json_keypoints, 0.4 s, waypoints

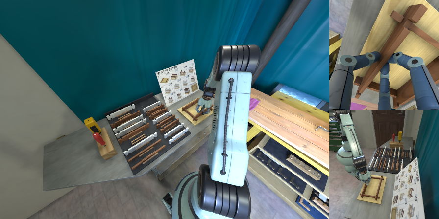R 325 -402 52, 0 -2 -100, 100 1 0, 9, tips 0 -16 145, 8 7 144, -9 7 144. Base. Head -36 47. Camera 36 163 691, 55 -40 -73, -59 -81 0
{"arm": {"points": [325.4, -399.8, 172.0, 310.9, -401.9, 52.0, 340.1, -401.5, 52.0], "thumb": [0.0, -15.9, 144.9], "index": [8.5, 6.6, 144.2], "middle": [-8.9, 6.6, 144.2]}, "base": [0.0, 0.0, 0.000], "head": [-0.629, 0.821]}

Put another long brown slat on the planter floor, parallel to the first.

{"arm": {"points": [326.2, -399.6, 180.0, 302.2, -402.0, 60.2, 348.6, -401.4, 59.8], "thumb": [0.0, -20.7, 145.0], "index": [20.3, 11.5, 145.5], "middle": [-20.9, 11.5, 146.2]}, "base": [0.1, 0.0, 0.000]}
